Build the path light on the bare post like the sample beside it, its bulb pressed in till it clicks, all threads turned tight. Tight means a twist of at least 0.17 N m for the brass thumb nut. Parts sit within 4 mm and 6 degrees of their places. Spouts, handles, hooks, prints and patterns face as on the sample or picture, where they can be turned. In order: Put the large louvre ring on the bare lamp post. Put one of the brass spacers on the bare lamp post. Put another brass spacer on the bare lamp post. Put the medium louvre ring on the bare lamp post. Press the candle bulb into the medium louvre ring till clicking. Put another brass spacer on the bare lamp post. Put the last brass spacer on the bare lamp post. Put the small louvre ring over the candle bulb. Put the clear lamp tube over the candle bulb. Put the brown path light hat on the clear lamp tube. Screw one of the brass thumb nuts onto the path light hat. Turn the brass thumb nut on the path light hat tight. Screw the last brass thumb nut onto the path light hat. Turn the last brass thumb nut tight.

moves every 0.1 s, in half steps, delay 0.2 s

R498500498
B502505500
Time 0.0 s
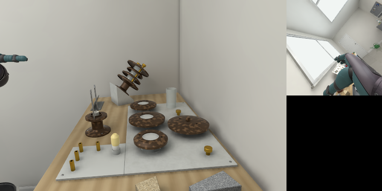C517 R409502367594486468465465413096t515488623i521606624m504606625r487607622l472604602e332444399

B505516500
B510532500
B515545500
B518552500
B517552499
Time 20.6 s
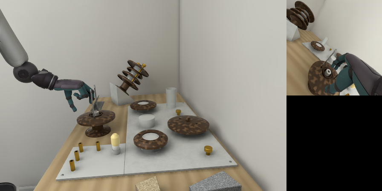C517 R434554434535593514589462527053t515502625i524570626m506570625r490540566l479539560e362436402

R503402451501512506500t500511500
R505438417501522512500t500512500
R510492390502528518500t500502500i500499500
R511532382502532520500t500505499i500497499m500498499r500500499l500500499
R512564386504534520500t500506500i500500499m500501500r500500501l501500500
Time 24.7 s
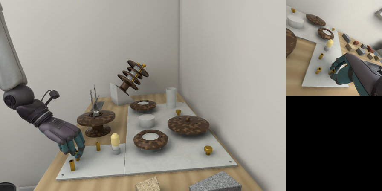C517 R438583382510599511595493471003t515539624i524558625m506556625r490540564l479539557e389448384

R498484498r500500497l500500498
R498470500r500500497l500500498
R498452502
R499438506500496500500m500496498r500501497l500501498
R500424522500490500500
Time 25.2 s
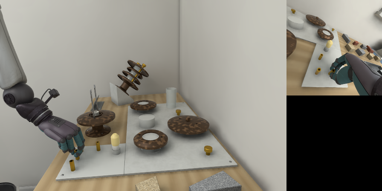C517 R438580382510599511595493471003t516538624i524558625m506555625r490540559l479540554e385445384

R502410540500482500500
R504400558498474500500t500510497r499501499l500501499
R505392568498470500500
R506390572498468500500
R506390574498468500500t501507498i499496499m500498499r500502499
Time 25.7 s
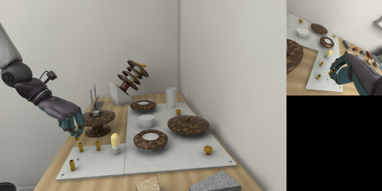C517 R439563389509599512598493481002t515539624i524558626m506554625r490541557l478541552e366433384

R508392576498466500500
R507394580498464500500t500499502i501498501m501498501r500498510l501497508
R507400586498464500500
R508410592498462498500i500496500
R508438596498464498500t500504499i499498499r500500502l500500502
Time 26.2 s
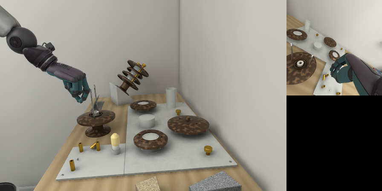C517 R441540406506599512600493507000t515543624i524554625m506552625r490541561l479539555e349427381

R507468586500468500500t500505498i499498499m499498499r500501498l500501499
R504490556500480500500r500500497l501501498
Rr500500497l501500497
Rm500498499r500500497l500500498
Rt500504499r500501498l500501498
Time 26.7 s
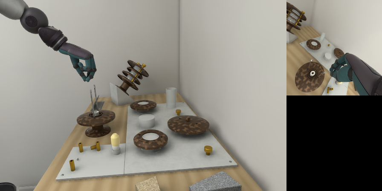C517 R443530423503599511596493529000t515543624i524553625m506552625r490540564l479540558e350427381

R498500496500500500500l500501499
R501510492500498500500t500498500i500503500m500503500r500500501l501500500
R504524481500496500500t500488500i500511500m500512500r500500502l501499502
R509544467500494500500t500481500i501516500m500518500r500499503l501498503
R513562454502490502500t500482500i500515500m500516500r500499503
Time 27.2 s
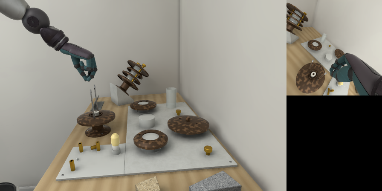C517 R443531423504599511595493530000t515543624i524554625m506553625r490541562l479540556e351428380

R518580444502488502500m500509500r500500502l500500502
R521590435504486502500r500500502
R521596431504486500500
R523598429504486500500
R523598429504486500500
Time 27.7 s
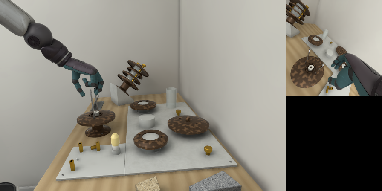C517 R447546412501599512593494537032t515523624i524571625m506571625r490540566l479539559e369435362

R521596431502486500500
R517590438502486502500
R515578448502488502500
R510562465
R504544479
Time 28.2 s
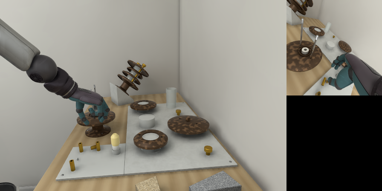C517 R452567398499599515588494547033t515523624i524571625m506571625r490540566l479539559e383454338

R499526492
hold
hold
hold
hold
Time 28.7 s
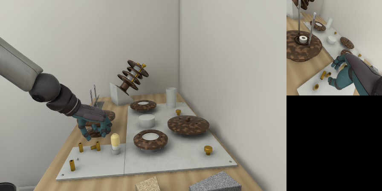C517 R453575395498599515587494549033t515523624i524571625m506571625r490540566l479539559e386460333

hold
R498498500
hold
hold
R498498500
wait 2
R500508500500498498500t500505500i500496500m500495500
R500518500
R500530500i500496500m500495500
R500536500t500504500i500496500m500495500
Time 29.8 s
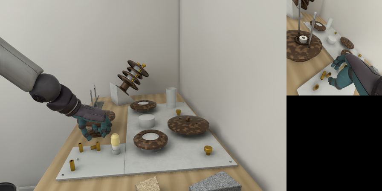C517 R453576395499599515587493549026t515526624i524568625m506567625r490540566l479539559e387461333

R498534502i500496500m500495500
R498528500t499504500i500496500m500495500
R498516500t499504500i500495500m500495500
Rt500504500i500495500m500495500
Rt500504500i500495500m500495500
